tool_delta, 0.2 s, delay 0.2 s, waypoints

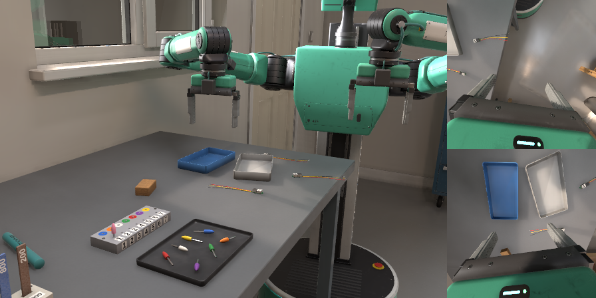R -24 240 1125, 0 100 0, 94 0 -33, 110. L 367 196 995, 0 100 0, 95 0 -33, 110. Camera 390, 0 27 96, 100 -1 0

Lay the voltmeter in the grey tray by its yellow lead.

R500493500 L508493507500500515460
